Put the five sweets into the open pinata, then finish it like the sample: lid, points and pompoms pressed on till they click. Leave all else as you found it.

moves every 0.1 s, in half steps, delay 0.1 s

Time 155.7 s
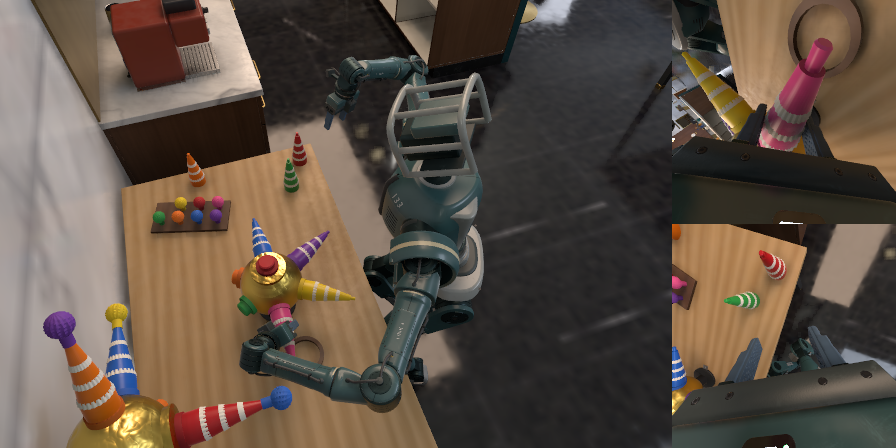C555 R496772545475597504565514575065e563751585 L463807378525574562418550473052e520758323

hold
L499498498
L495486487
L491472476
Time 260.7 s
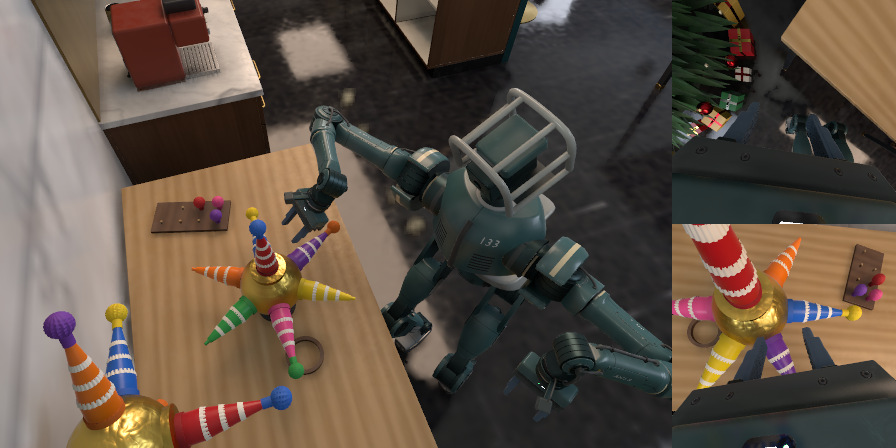C555 R464770436445583490454481587050e492743514 L599771317481597482432500573066e677750323

R441510598486536483500
R439516594490536485500
R436522590490538485500
R432528586492538486500
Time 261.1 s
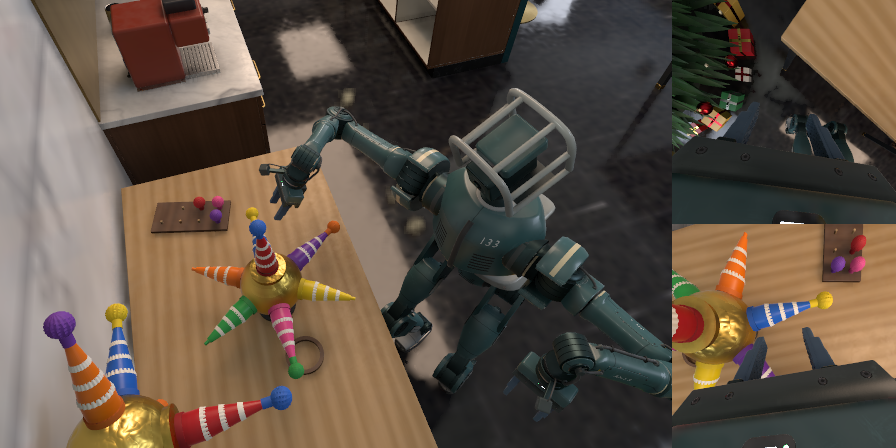C555 R452771455455589493476496597050e499753525 L599771317481597482432500573066e677750323

R429534582495538488500
R429538579496540491500
R426544576498540492500
R424550570500540496500
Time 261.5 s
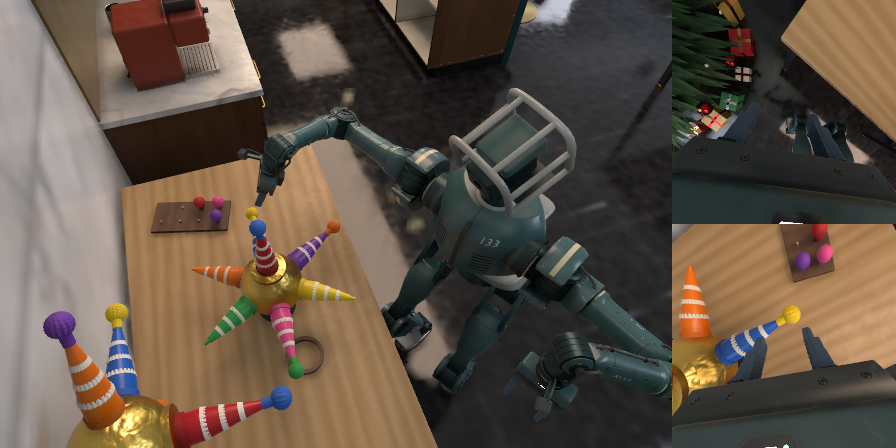C555 R437778472463593500504502600050e502755527 L599771317481597482432500573066e677750323

R423554565501540498500
R423556560503540499500
R422558555503540502500
R420564549506540506500
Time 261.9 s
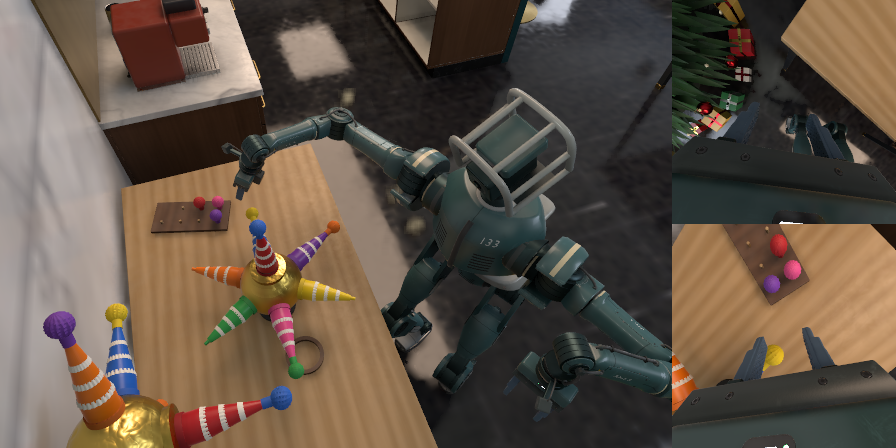C555 R421789486467594509532502595050e499754525 L599771317481597482432500573066e677750323

R422566546507540508500e459478450
R425566541509538509500e457478442
R429560534508534511500e455486436
R443550525507524508500e463494438
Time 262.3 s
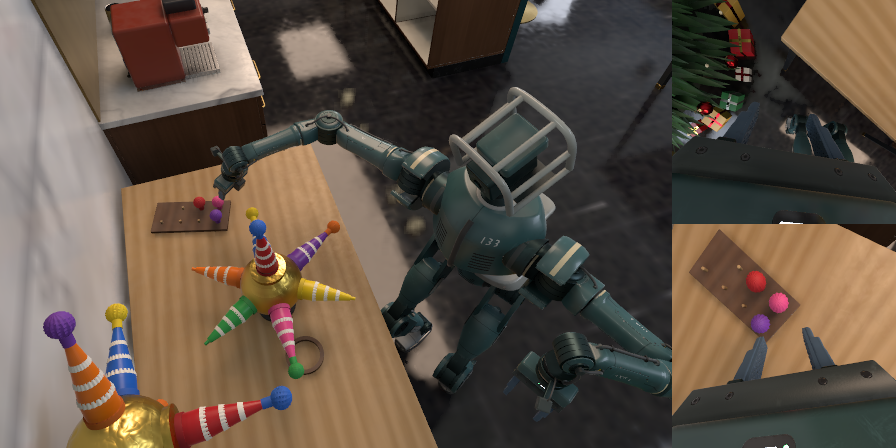C555 R405802496469592522558500582050e491750515 L599771317481597482432500573066e677749323

R461536513e473498453
R477518503501502503500e487502474
R491508500
hold
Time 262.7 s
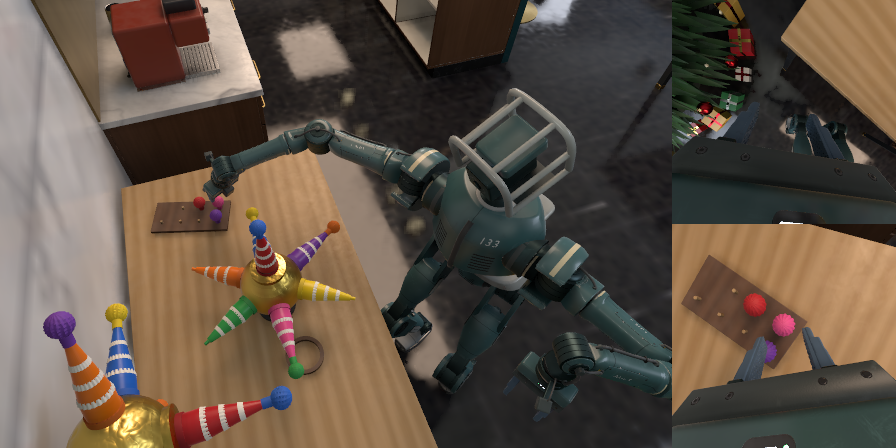C555 R396810500469591528567500575050e485749505 L599771317481597482432500573066e677750323

hold
hold
R496514503
R493530505500502500500
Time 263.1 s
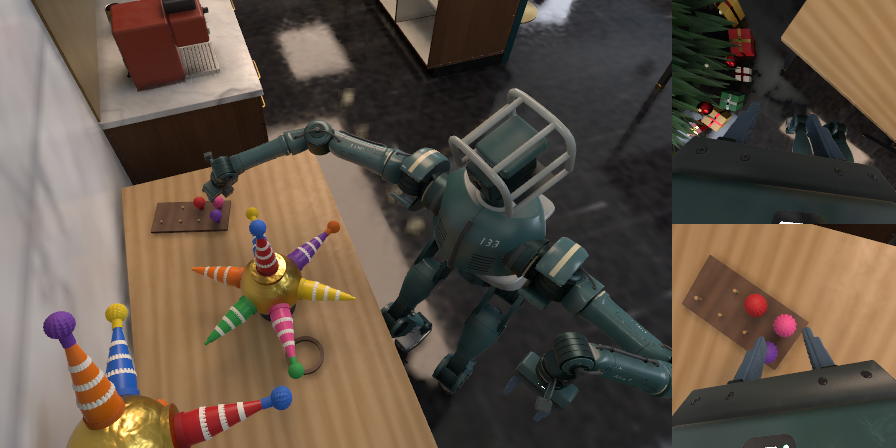C555 R396811500468590528566500575050e485749505 L599771317481597482432500573066e677750323

R490546510
R486552513
R484552516
R483546514499500502500
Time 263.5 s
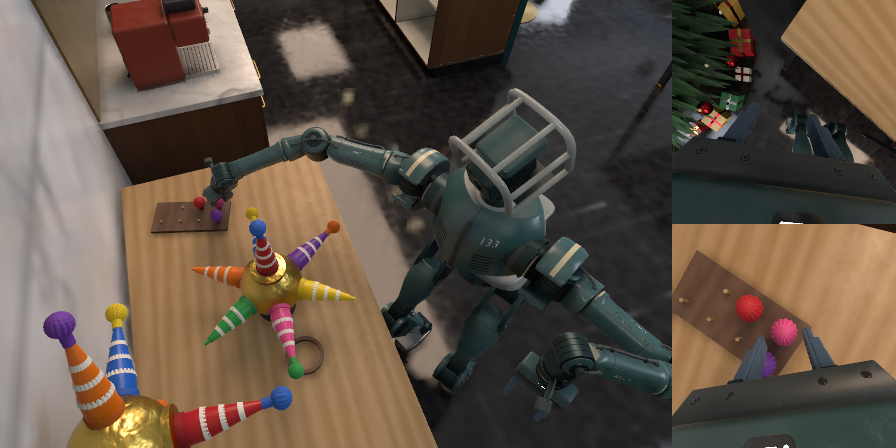C555 R394821502469591529567500574050e483752501 L599771317481597482432500573066e677750323

R487534511
R492520507
R496508503
hold
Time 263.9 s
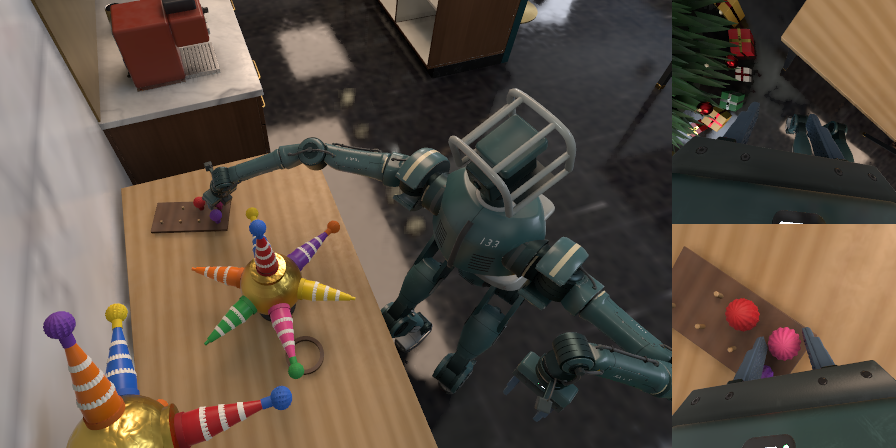C555 R391827504468591528567501574050e481757496 L599771317481597482432500573066e677750323

hold
R500500500500500500480
hold
hold
hold
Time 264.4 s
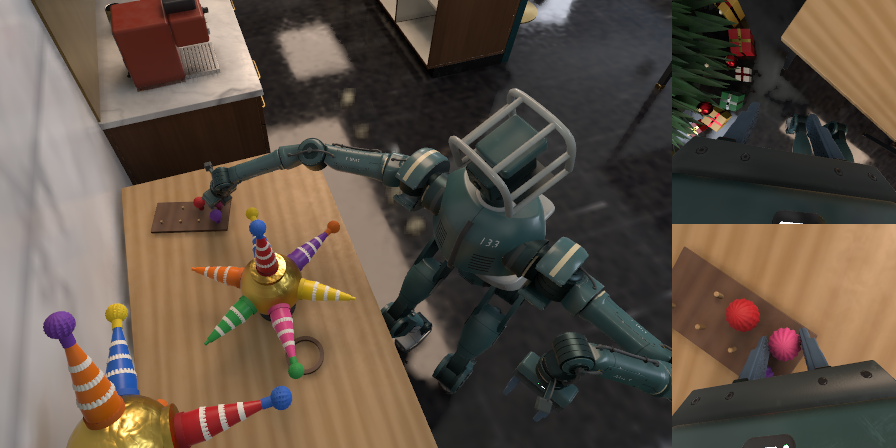C555 R391827504468591528567501574039e481757496 L599771317481597482432500573066e677750323

hold
hold
hold
hold
R500500500500500500497
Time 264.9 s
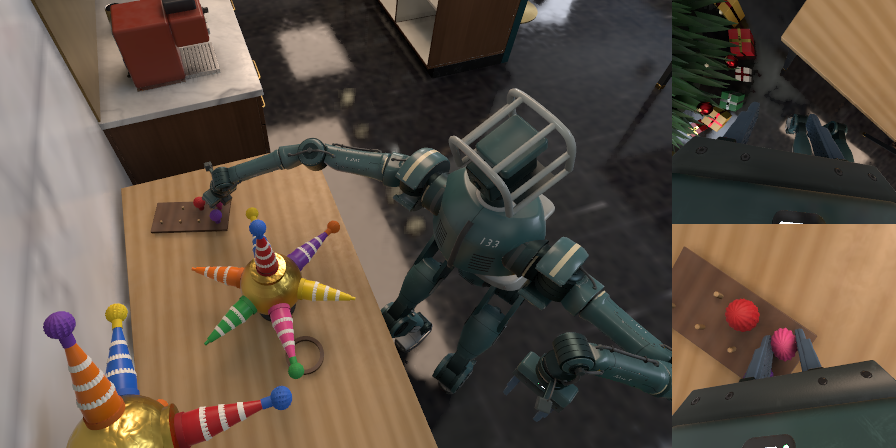C555 R391827504468591528567501574030e481757496 L599771317481597482432500573066e677750323

hold
hold
hold
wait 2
R500498500500500500497
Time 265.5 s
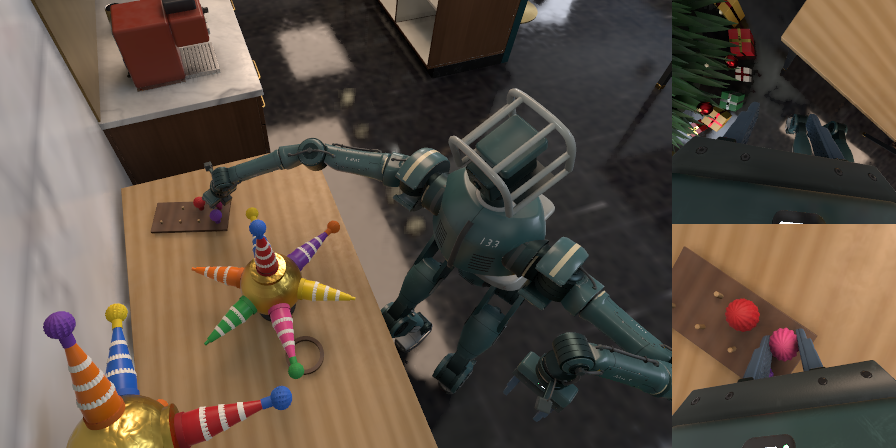C555 R391827504468591528567501574034e481757496 L599771317481597482432500573066e677750323

R500482500
R500464500
R501442498500500500507
R507426492
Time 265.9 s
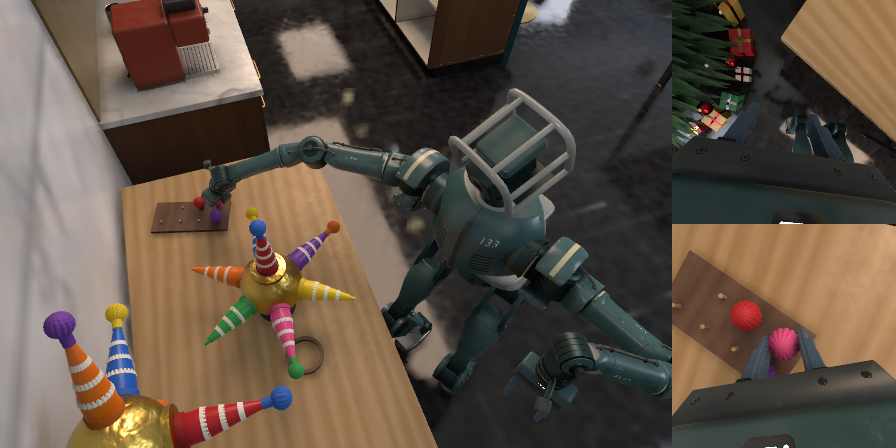C555 R391823504468591528567501574037e482756497 L599771317481597482432500573066e677750323

R523418476499506502507
R540418461497510505500
R553420449495518509507
R560424446492526514500
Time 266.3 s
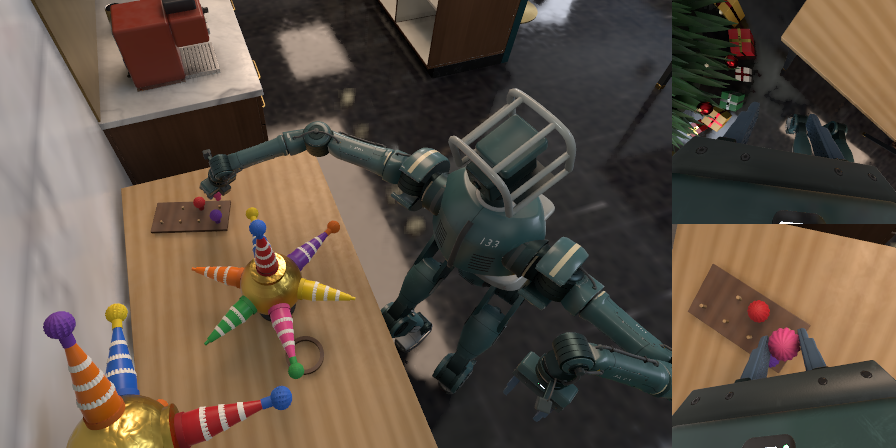C555 R396807500467590528569503572038e485749505 L599771317481597482432500573066e677750323

R563428441490532517500
R568432439488536518500
R572436437487538520500
R574442436487538520500
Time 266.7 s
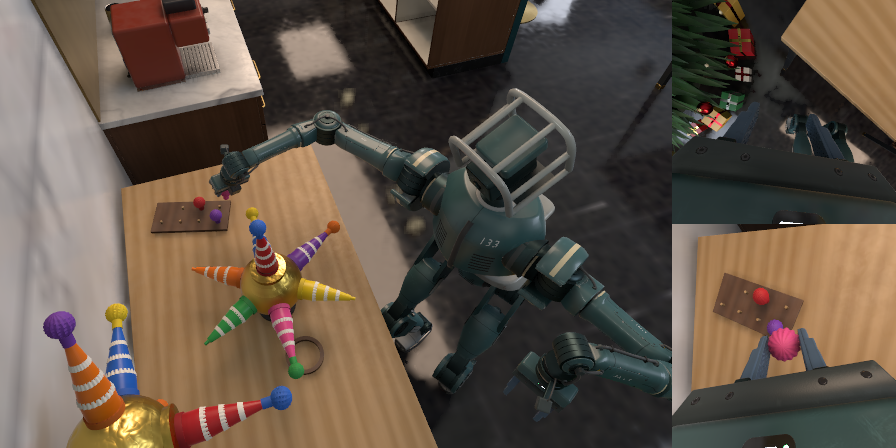C555 R409792489463588530582516555038e491748515 L599771317481597482432500573066e677750323

R577446435486536522500
R580450435486536522500
R582454435485536524500
R583460434483534523500e496482491
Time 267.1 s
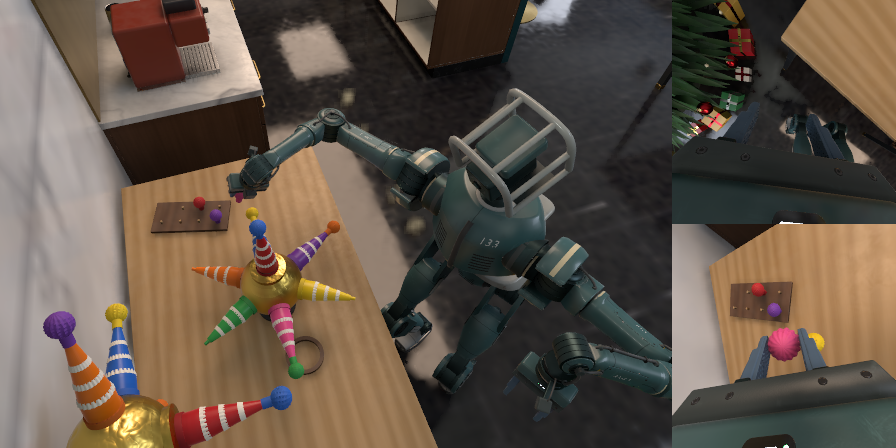C555 R425780476456584531589534531038e493749518 L599771317481597482432500573066e677750323

R584466432483534523500
R586468431483534523500
R587474429480532523500
R588478428480532523500e482454463
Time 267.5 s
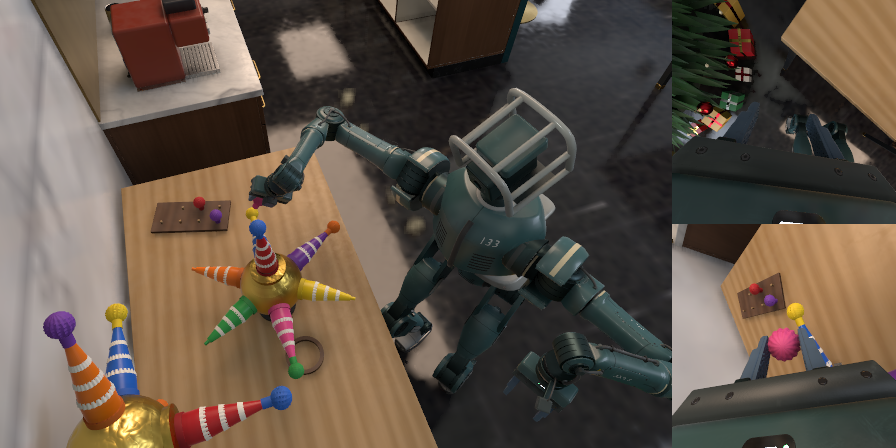C555 R442772463450580533585552504038e492745515 L599771317481597482432500573066e677750323

R590484429480532523500e485430453
R592486430479532525500e488418443
R591494431477530524500e489422432
R591500431477528524500e491424417
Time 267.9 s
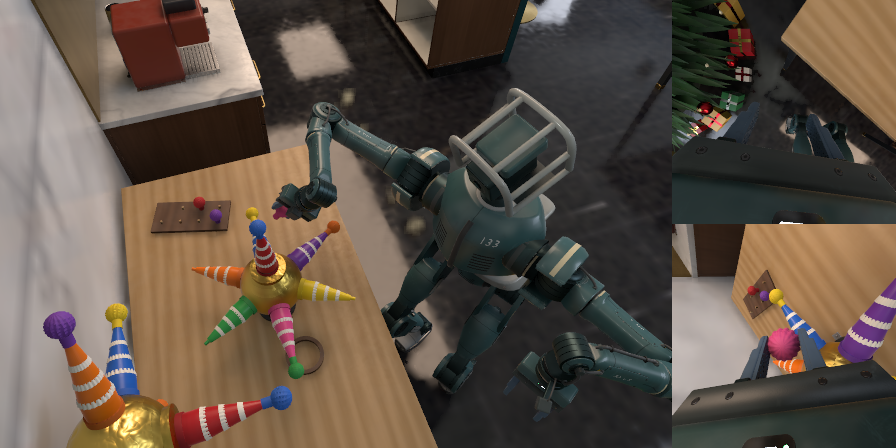C555 R460767449442575533572566478038e489733506 L599771317481597482432500573066e677750323

R589506430476528523500e501414404
R589510430475528525500e518398389
R589516430475528525500e536394374
R589522430475526525500e540418362
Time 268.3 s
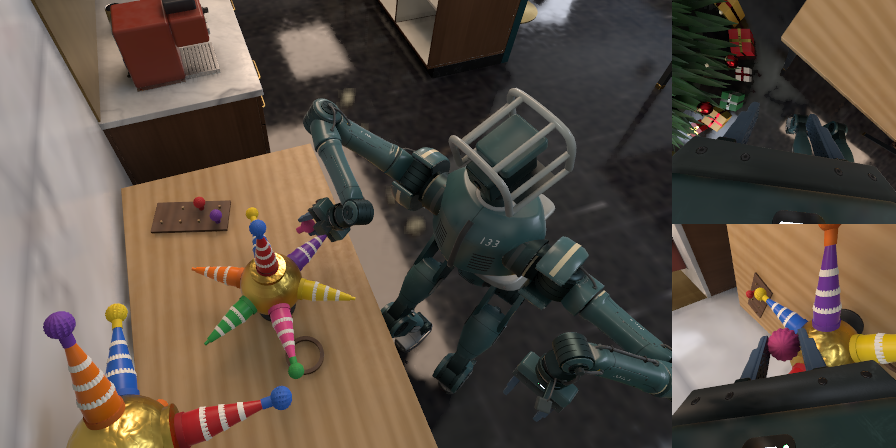C555 R479768435435569533552571453038e489715487 L599771317481597482432500573066e677750323

R589528430472526526500e548436353
R586534431472524526500e559450348
R584542432471524527500e566474344
R581550433469524526500e566500349
